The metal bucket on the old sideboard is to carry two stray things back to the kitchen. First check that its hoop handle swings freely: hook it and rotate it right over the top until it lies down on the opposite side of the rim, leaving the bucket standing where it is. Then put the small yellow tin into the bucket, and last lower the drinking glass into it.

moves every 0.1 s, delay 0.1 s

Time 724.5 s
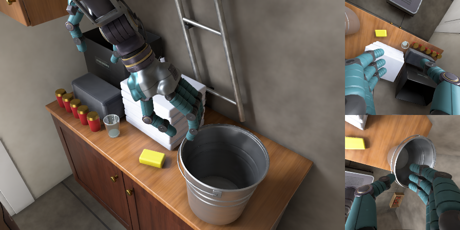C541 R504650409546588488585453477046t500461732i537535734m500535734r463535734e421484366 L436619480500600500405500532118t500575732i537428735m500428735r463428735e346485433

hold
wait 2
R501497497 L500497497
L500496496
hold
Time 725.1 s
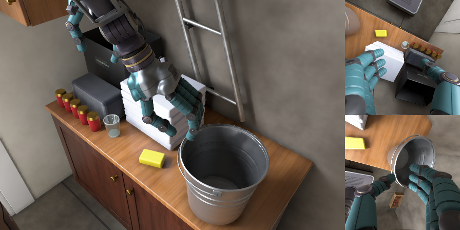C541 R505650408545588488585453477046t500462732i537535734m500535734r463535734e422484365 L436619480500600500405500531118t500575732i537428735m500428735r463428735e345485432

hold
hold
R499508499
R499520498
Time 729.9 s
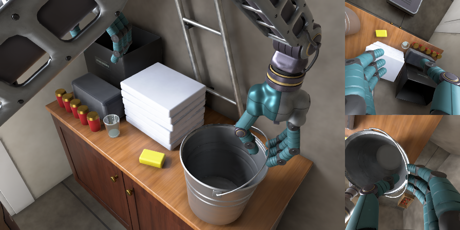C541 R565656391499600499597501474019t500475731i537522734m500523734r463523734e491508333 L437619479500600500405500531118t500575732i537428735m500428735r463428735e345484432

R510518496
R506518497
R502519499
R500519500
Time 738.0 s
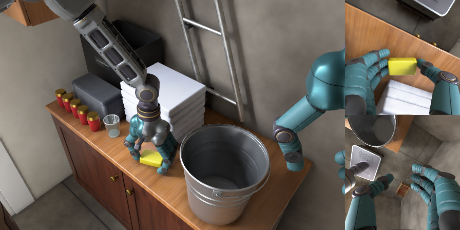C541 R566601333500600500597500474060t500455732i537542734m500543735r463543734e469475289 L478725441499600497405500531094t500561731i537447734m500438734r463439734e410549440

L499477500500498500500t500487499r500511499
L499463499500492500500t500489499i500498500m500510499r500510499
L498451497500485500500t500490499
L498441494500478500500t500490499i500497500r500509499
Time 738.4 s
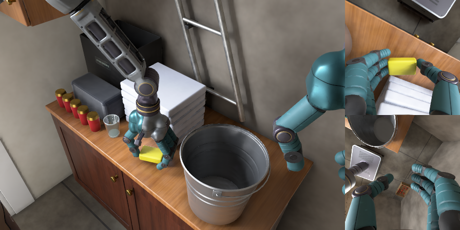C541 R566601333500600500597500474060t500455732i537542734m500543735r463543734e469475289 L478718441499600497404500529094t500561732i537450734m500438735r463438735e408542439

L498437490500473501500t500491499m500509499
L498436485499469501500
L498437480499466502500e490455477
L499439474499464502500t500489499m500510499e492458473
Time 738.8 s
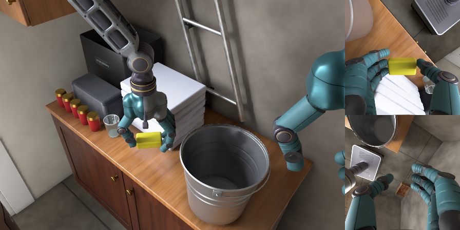C541 R566601333500600500597500474060t500455732i537542734m500543735r463543734e469475289 L478691437503600497401502487095t500561732i537447734m500438734r463439735e403519431

L502442469499463502500e496460466
L505447464499463502500
L509452459499462502500
L516460456499462502500
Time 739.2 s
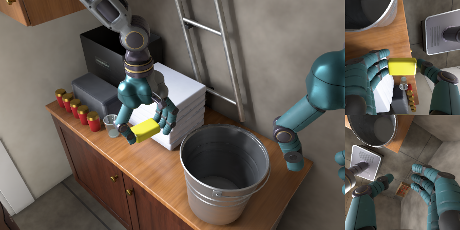C541 R566601333500600500597500474060t500455732i537542734m500543735r463543734e469475289 L479667424504600498423502436095t500561732i537447734m500438734r463439735e398498416

L524466454499463501500
L535474457500463501500
L545482461500464501500
L554490469500465501500
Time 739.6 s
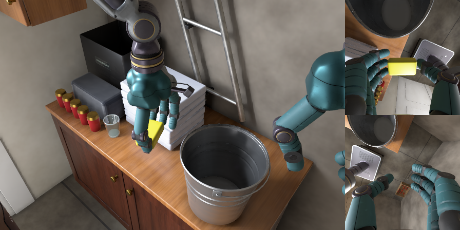C541 R566601333500600500597500474060t500455732i537542734m500543735r463543734e469475289 L487653408504600499465500407095t500562732i537447734m500438734r463439734e403489395

L559496479500466500500
L562500489501468499500
L562502497501471498500
L555503503501477497500
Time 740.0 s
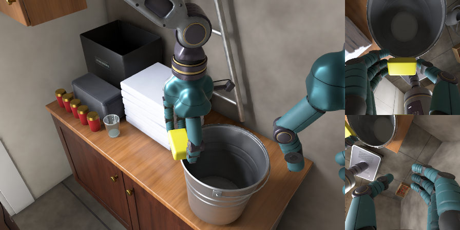C541 R566601333501600500597499474060t500455732i537542734m500543735r463543734e469475289 L514650396501600500525500403095t500562732i537447734m500438734r463439734e420501379

L545504508501482496500
L533503508501488496500
L521501507501493497500
L510499505
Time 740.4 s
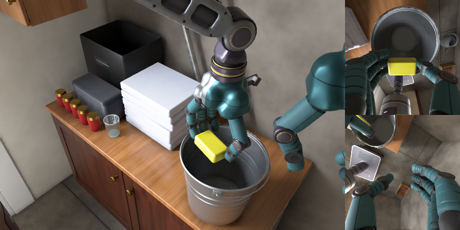C541 R566601333501600500597499474060t500455732i537542734m500543735r463543734e468475289 L534652397500600501553500415095t500562732i537447734m500438734r463439734e433518374

L502498503501500497500
hold
hold
hold
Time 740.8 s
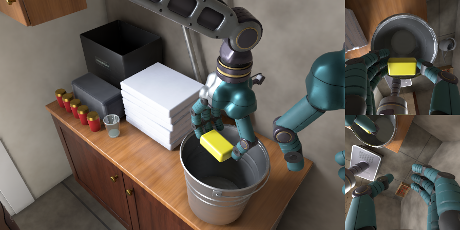C541 R566601333500600500597500474060t500455732i537542734m500543735r463543734e468475289 L538653398502600502555500416095t500562732i537447734m500438734r463439734e434520374

L498498500
hold
L498498500
L498499500
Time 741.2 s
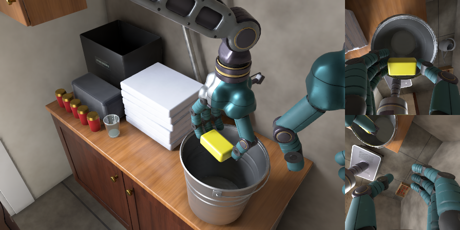C541 R566601333500600500597500474060t500455732i537542734m500543735r463543734e469475289 L537653398503600502555500416095t500562732i537447734m500438734r463439734e434520374

L500507499
L502517499
L503530498
L504539498
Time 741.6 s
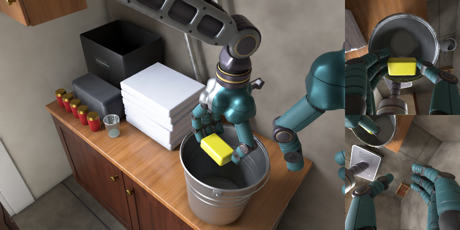C541 R566601333501600500597499474060t500455732i537542734m500543735r463543734e469475289 L538657398502600502555500416095t500562732i537447734m500438734r463439734e435523374

L502546498
L501548499
L499549500
L498550500e510537506
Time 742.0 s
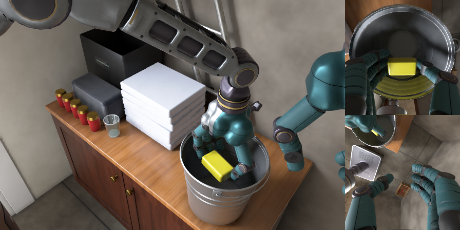C541 R566601333501600500597499474060t500455732i537542734m500543735r463543734e468475289 L540676397502600502555501416095t500562732i537447734m500438734r463439734e441536374

L498549499e509537506
L498549499
L499549500
L499549500
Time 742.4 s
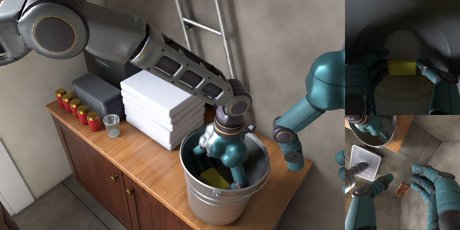C541 R566601333501600500597499474060t500455732i537542734m500543735r463543734e468475289 L540702397501600501555500416095t500562732i537447734m500438734r463439734e445552376

L499543500
L498534500
L499522500
L499513501
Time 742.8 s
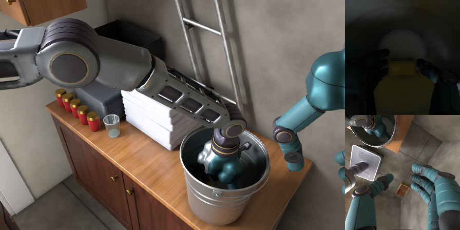C541 R566601333501600500597499474060t500455732i537542734m500543735r463543734e468475289 L540718397501600501555500416095t500562732i537447734m500438734r463439734e447568376

L499508500
L498506499
L499503499
hold
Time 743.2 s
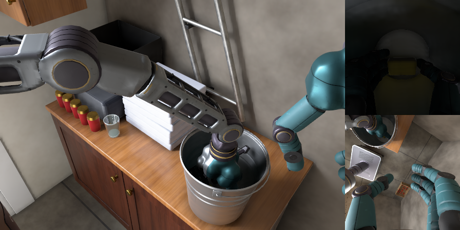C541 R566601333500600500597499474060t500455732i537542734m500543735r463543734e469475289 L540724397503600501555499416095t500561732i537447734m500438734r463439734e447572377

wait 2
Lt500495500m500505500r500505500
L498500499501500500500t500501500m500501500r500501500
Li500499500m500499500r500499500
Lt500502500i500498500m500498500r500498500
Lt500502500i500497500m500498500r500497500
hold
Lt500502499
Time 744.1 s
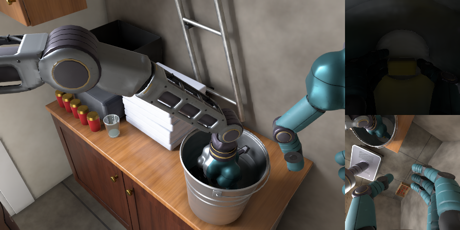C541 R566601333500600500597500474060t500455732i537542734m500543735r463543734e469475289 L540724397503600501555499416099t500563732i537444734m500436735r463437735e447572377

Lt500503499m500501500r500497499
Lm500502500
Lr500496499
Lt500504499
Lr500495499
Lt500505499m500502500r500494499
L498495498
L498486499r500493499
L499474499
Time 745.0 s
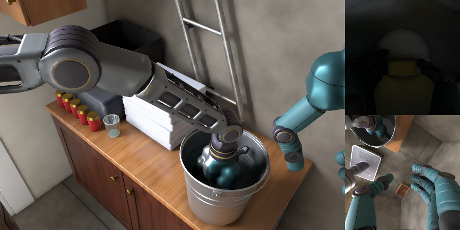C541 R566601333500600500597500474060t500455732i537542734m500543735r463543734e469475289 L540724397503600501555499416098t500563732i537444734m500437735r463438735e447572377

L499464500t500504500m500502500r500493499
L497459499r500500499
L497451500t500499501i500495501m500500499r500505501
L499441500i500494501m500499500r500506501
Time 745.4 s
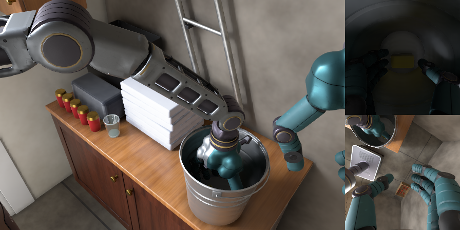C541 R566601333500600500597500474060t500455732i537542734m500543735r463543734e469475289 L540709397504600502555499416101t500568732i537444734m500439735r463432734e446559376

L498435501t500498500m500499500
L498433500t500498500
L498432500r500501500
L498432500
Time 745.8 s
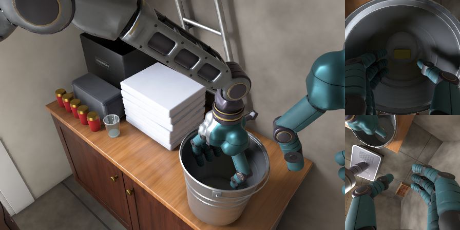C541 R566601333500600500597500474060t500455732i537542734m500543735r463543734e469475289 L540682397505600502554499416099t500566732i537438735m500438734r463437735e442539375

L498432500
L489441508500497502500
L472456521500493501500
L457472533501489500500
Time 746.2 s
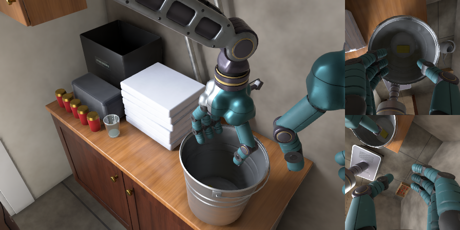C541 R566601333500600500597500474060t500455732i537542734m500543735r463543734e469475289 L539658398505600503556500417099t500565732i537438735m500438734r463437735e435522374

L449484540501486499500e474465515
L446493540502485499500
L445498542502484499500
L447499540503482499500
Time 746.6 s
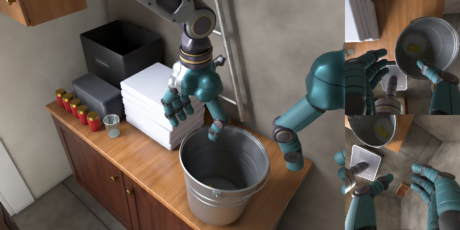C541 R566601333500600500597500474060t500455732i537542734m500543735r463543734e469475289 L519651414508600506570499429099t500565732i537438735m500438734r463437735e422503378

L447501540504481500500
L447503539504481500500
L447505540504481500500
L447506540505480500500
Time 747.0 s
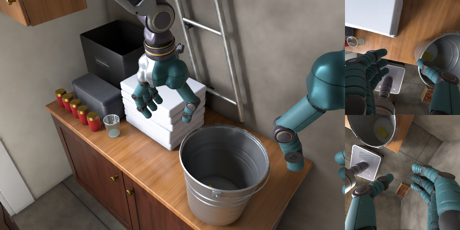C541 R566601333500600500597500474060t500455732i537542734m500543735r463543734e469475289 L495653433509599513589498454099t500565732i537438735m500438734r463437735e413493380

L448507540505480501500
L449509539505480501500e504503498
L449511539505480501500e507507499
L448514539506480502500e512511499
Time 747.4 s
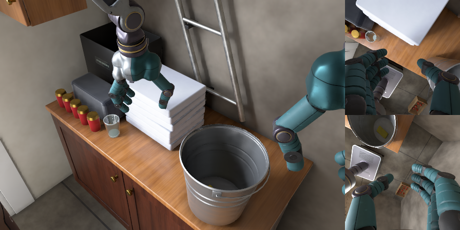C541 R566601333500600500597500474060t500455732i537542734m500543735r463543734e469475289 L473657451506598520598498482099t500565732i537438735m500438734r463437735e410490381

L449516539506480502500
L451519538506481502500
L453523537505482502500
L455529535505483502500
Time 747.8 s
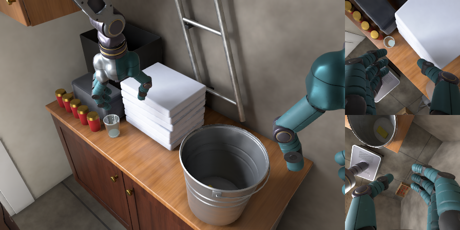C541 R566601333500600500597500474060t500455732i537542734m500543735r463543734e469475289 L455664466499597526600499508099t500565732i537438735m500438734r463437735e412494384

L458535533505485502500
L465539527504487502500
L476540519504490501500
L486535511504492501500
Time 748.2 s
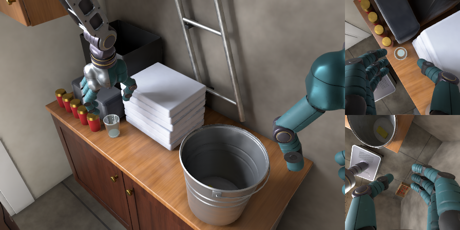C541 R566601333501600500597499474060t500455732i537542734m500543735r463543734e469475289 L436681481490595529594500533099t500565732i537438735m500438734r463437735e420506391

L494526504503495501500
L499515501e515523496
L499506500501500500500
hold
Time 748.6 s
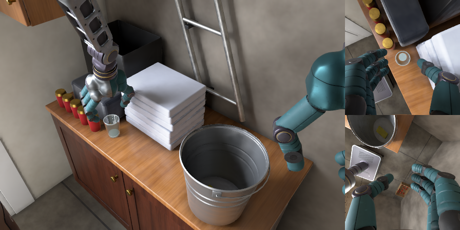C541 R566601333501600500597499474060t500455732i537542734m500543735r463543734e469475289 L433692483486594531592500539099t500565732i537438735m500438734r463437735e428518393

hold
hold
hold
hold
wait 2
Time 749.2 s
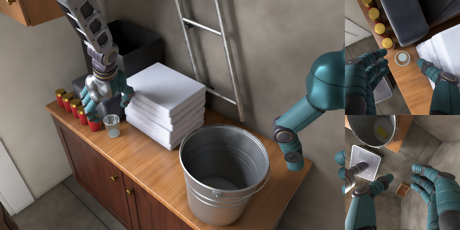C541 R566601333500600500597500474060t500455732i537542734m500543735r463543734e469475289 L433692483487594531592500539099t500565732i537438735m500438734r463437735e428518392

L499499499
hold
L499499500
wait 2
L500507498t500495500i500505500m500505500r500505500
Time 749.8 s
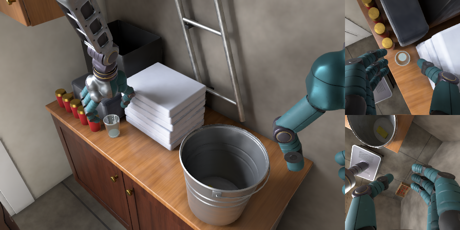C541 R566601333500600500597500474060t500455732i537542734m500543735r463543734e469475289 L434692483487594531592500539099t500565732i537438735m500438734r463437735e428519392

L501517495
L501526495t500495500i500505500m500505500r500505500
L501531496t500499500i500501500m500500501r500501500
L499533497t500495500i500502500m500502500r500503500
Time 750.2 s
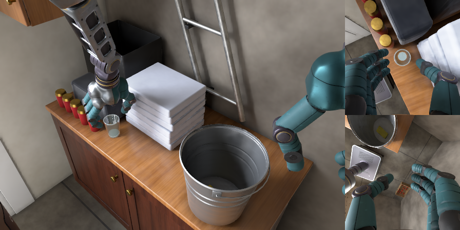C541 R566601333501600500597499474060t500455732i537542734m500543735r463543734e469475289 L435701481486594531592500539090t500561732i537443735m500443735r463442735e431524393

L499530499t500498500i500502500m500502500
L499523500t500496500
L499517500t500491498i500506499m500505499r500505499
L499508500t500499500i500501500m500501500r500501500
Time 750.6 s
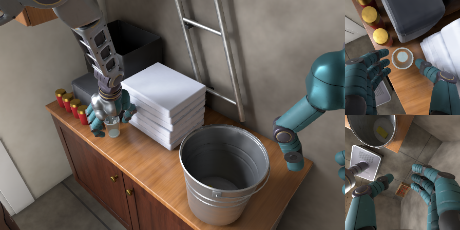C541 R566601333501600500597499474060t500455732i537542734m500543735r463543734e469475289 L435713481486594531592501539085t500557732i537445735m500444735r463444735e435535395

hold
L498498499
hold
Lt500497500i500503500m500503500r500503500
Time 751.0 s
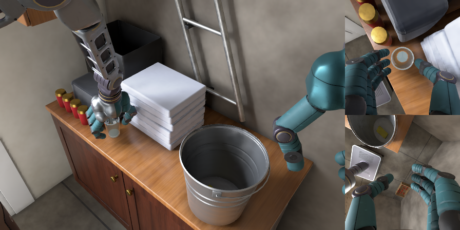C541 R566601333500600500597500474060t500455732i537542734m500543735r463543734e469475289 L435715481487594531592500539083t500556732i537446735m500445735r463446735e435537396

Lt500491500i500509500m500509500r500509500
Lt500488500i500512500m500512500r500512500
Lt500488500i500512500m500512500r500512500
Lt500498500i500501500m500501500r500501500
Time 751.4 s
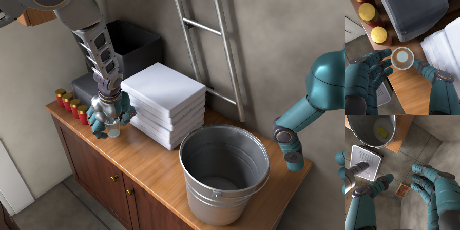C541 R566601333500600500597500474060t500455732i537542734m500543735r463543734e469475289 L435715481487594531592500539068t500550732i537454735m500453735r463453735e435537397

Lt500495499i500502500m500503500r500503500
Lt500495500i500505500m500505500r500505500
Li500505500m500505500
Lt500499500i500501500m500501500r500501500
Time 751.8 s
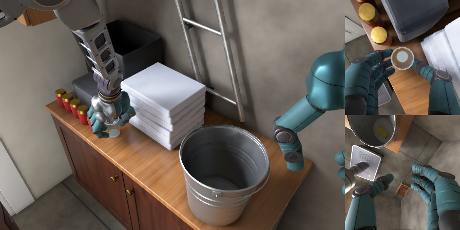C541 R566601333500600500597500474060t500455732i537542734m500543735r463543734e469475289 L435715481487594531592500539053t500542732i537460735m500460735r463461735e435536397

Lt500496498i500502499m500502499r500501499
L499497500t500492498i500504499m500504499r500503499
L499488500t500491498
L500476500i500505499m500505499
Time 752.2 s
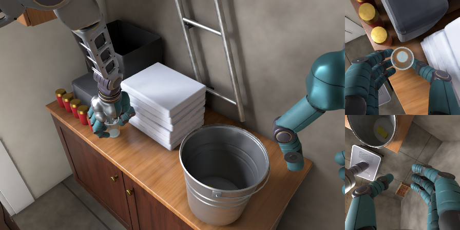C541 R566601333500600500597500474060t500455732i537542734m500543735r463543734e469475289 L435715481487594531592500539051t500540731i537461735m500460735r463464734e435536397

L503462497t500491498i500507499m500507499r500503500
L506451493t500492498e494469480
L516444487e495468470
L524443482t500494499i500505499m500506499
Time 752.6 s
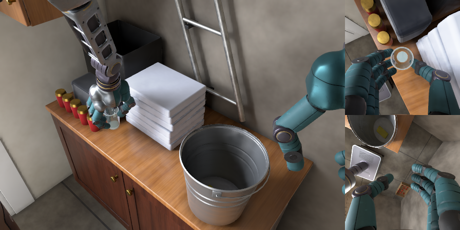C541 R566601333500600500597500474060t500455732i537542734m500543735r463543734e469475289 L437697479488594532592499539050t500539731i537461735m500461735r463467734e432525392

L533447477t500495499m500505499r500499500e505485448
L538451474t500496499i500504499m500504499r500498500
L543456470500505501500t500497499
L544460469501511501500i500503499r500498500
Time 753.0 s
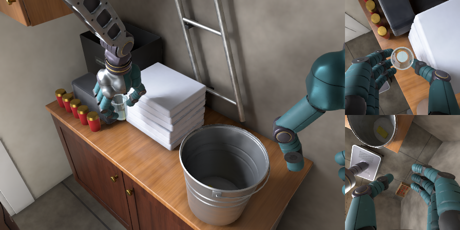C541 R566601333500600500597500474060t500455732i537542734m500543735r463543734e469475289 L452675469488594531592499538051t500540732i537461735m500461735r463466734e430513373

L544464468501515501500i500504499
L546465467500518501500t500496499
L547467466500520501500t500495499r500501500
L547470466500521500500t500494499m500504499
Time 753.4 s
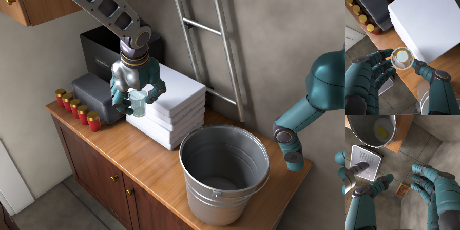C541 R566601333500600500597500474060t500455732i537542734m500543735r463543734e469475289 L472660455495594534599500515051t500540732i537461735m500461735r463464734e426505358

L548472466499523500500i500505499
L548473466499524500500
L549474466500524499500t500495499e490487501
L548476464499524499500t500496499i500504499e492489505
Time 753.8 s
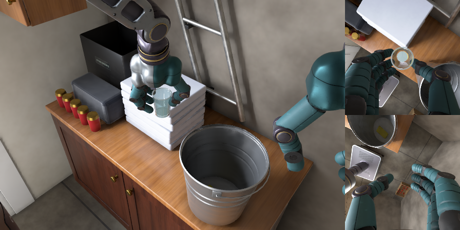C541 R566601333500600500597500474060t500455732i537542734m500543735r463543734e469475289 L493649440506594534598501480051t500540732i537461735m500461735r463465734e422499351

L550477464499525499500e494493507
L550479464499525499500r500499500
L551481464499524499500
L551483465499523498500t500497499i500503499m500503499
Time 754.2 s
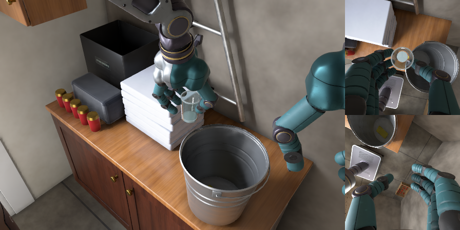C541 R566601333500600500597499474060t500455732i537542734m500543735r463543734e469475289 L516640424517594530584502446051t500540732i537461735m500461735r463465734e419496351

L551487464499521498500
L551492465499519498500t500496499
L546500468498516498500t500495499i500504499m500504499r500501500
L537508474498513498500t500494499
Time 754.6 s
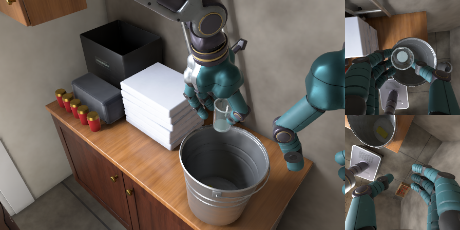C541 R566601333501600500597499474060t500455732i537542734m500543735r463543734e469475289 L538636408524594523564502423051t500541732i537461735m500461735r463464734e422499354

L523514484499509497500
L509515493499506497500
L500509498t500495499
L498501500t500496499
